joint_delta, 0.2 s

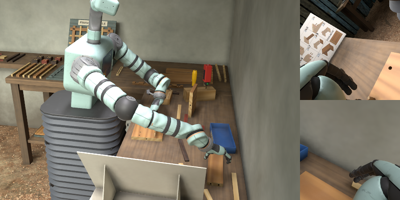R joints 68 58 -77 59 120 -30 17, 662 -313 65, 2 42 -91, 100 -4 0, 81, tips 13 -7 104, 18 87 105, 3 87 105. L joints 50 24 -53 109 86 -80 -7, 362 -75 91, 10 -11 -99, 22 97 -9, 18, tips 13 -25 104, 17 -55 105, 3 -56 105. Torso joints 238. Base. Camera 549 -1581 893, -13 90 -41, 99 15 2

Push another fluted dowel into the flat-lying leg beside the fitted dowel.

R500500500501500500500500t500500500i500500500m500499499 L516492493456549491526495t500496499i500504499m500502499 B500500500
